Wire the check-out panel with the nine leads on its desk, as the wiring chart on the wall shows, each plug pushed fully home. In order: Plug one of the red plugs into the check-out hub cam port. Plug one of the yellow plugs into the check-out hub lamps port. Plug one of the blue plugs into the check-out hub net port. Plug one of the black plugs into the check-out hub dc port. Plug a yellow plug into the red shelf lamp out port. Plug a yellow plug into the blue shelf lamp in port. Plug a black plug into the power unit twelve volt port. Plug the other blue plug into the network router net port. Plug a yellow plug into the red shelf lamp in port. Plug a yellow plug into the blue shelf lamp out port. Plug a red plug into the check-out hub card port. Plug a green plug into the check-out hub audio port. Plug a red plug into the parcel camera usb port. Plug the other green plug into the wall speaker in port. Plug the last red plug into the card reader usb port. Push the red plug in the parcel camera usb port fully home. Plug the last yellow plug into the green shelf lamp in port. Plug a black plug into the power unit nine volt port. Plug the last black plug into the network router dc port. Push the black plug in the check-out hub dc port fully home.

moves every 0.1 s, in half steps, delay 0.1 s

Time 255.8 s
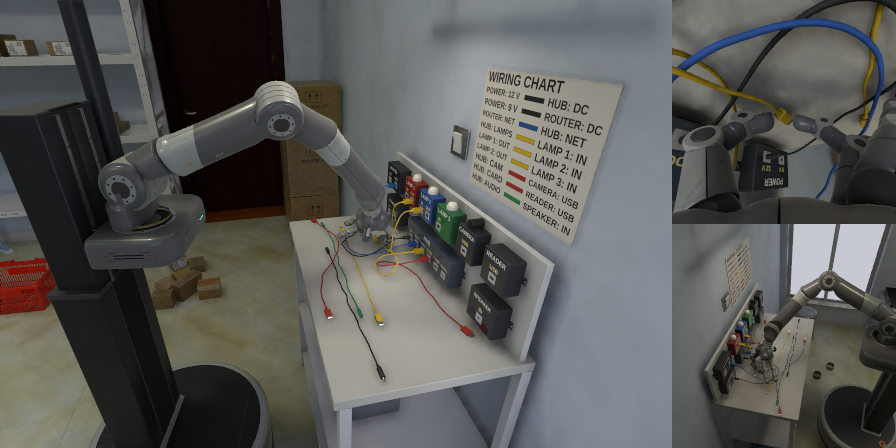C526 R535662545515586548407495537023t500476658i530624657m500522660r470619662e468536464

R500520500e506514501
R498516500498500500500e504510502
R498512498t500500499
hold
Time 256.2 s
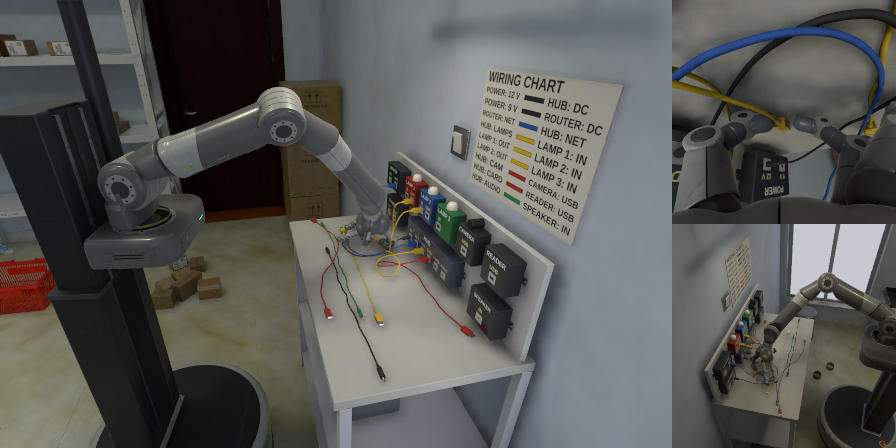C526 R536665545515587548407495537022t500476658i530626655m500522660r470619662e470539464

Ri500498502
Ri500497503
hold
Rt500500501
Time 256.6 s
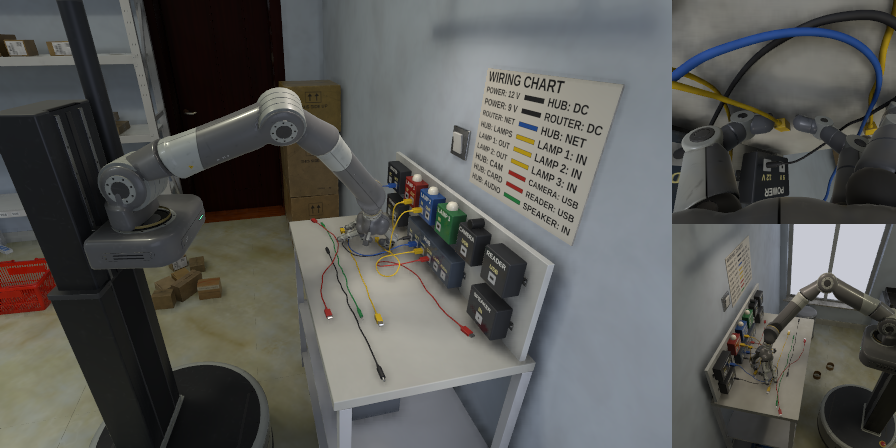C526 R536665545514587547407495537022t500476657i530627655m500522660r470619662e470539464

R498508500
R498498500
R498486500i500496503
R498468500i500497503
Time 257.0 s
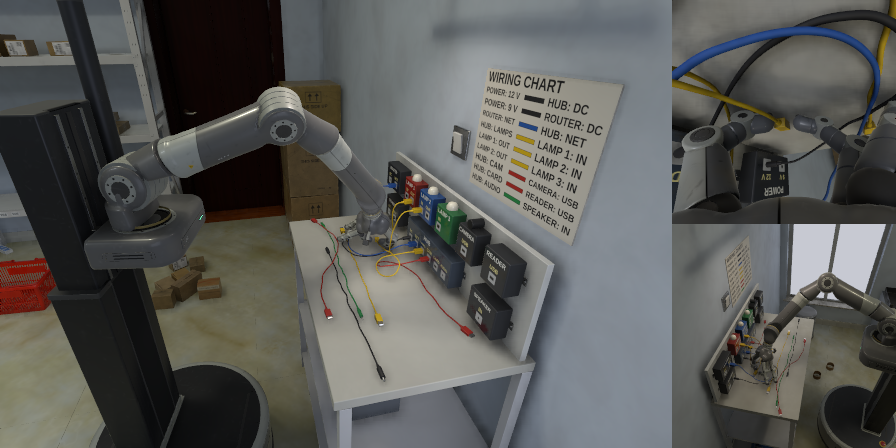C526 R535664545514587547407495537022t500476658i530625656m500522660r470619662e470539464

R500452500i500499501
R500450498i500501499
R500460500i500501499
R500472500i500503497
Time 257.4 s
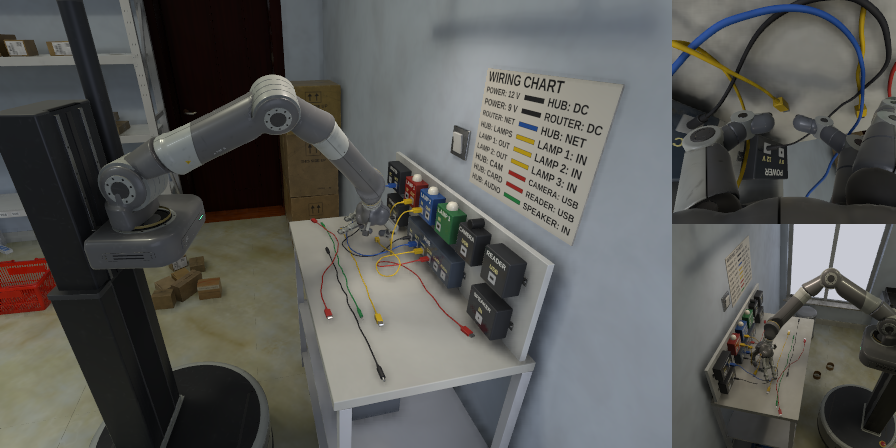C526 R535655545515587547407496537022t500476658i530622660m500522660r470619662e467532463

R500482500
R502490500
R500494500
hold
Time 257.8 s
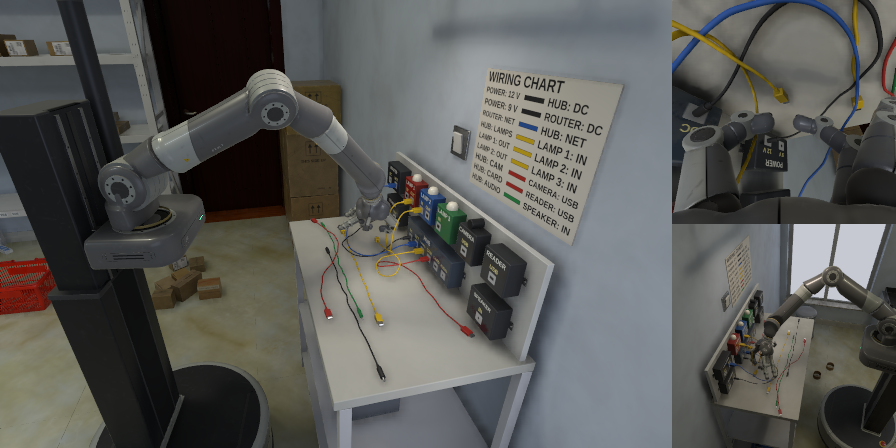C526 R535651545515587547407496537022t500476658i530622659m500522660r470619662e466529463

R500498500
hold
hold
R502514500502502500500
R504528500
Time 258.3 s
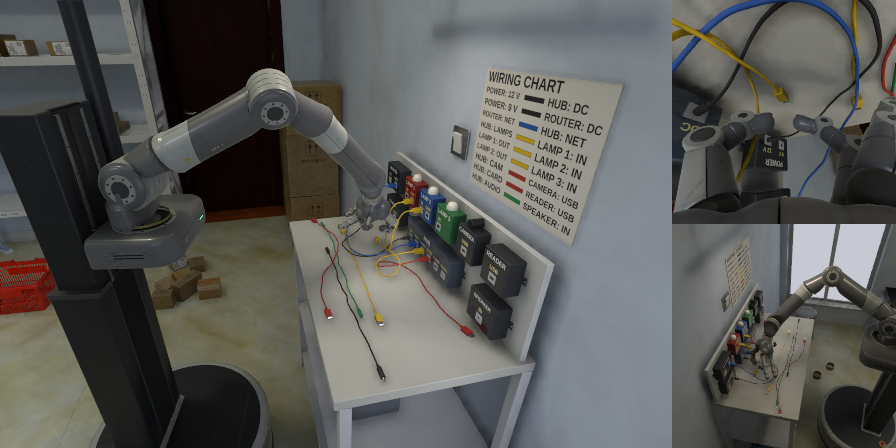C526 R535651545515587547407496537022t500476658i530622659m500522660r470619662e465529463

R508540499500504500500
R508546501500504500500
R506542501
R506532499
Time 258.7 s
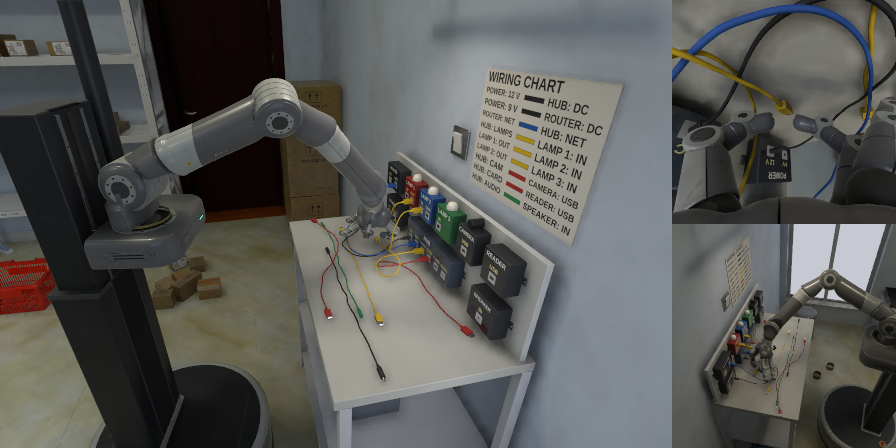C526 R537659545516587548408495539022t500476658i530622659m500522660r470619662e468535463

R504524500
R502522500500502500500
R502518500
R500516502i500503498
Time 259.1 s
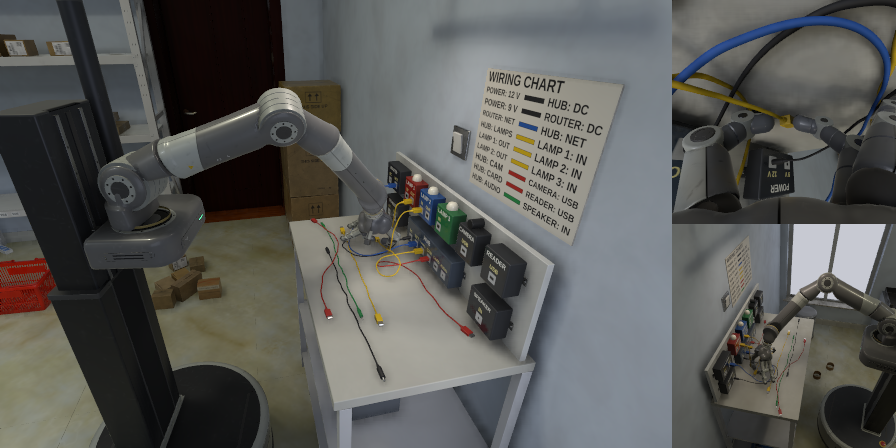C526 R538664545516586548408495540022t500476658i530624657m500522660r470619662e470539464

R498514502i500502498
Ri500502498
Ri500498502
Ri500496503
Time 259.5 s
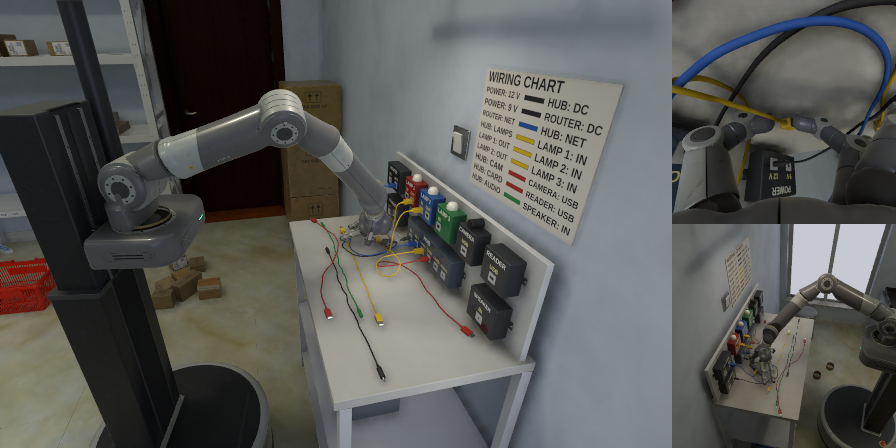C526 R538665545517587547409495540022t500476658i530628653m500522660r470619662e470540464

Rt500499501
Rt500504501i500496504m500495500
hold
Rt500505500m500495499
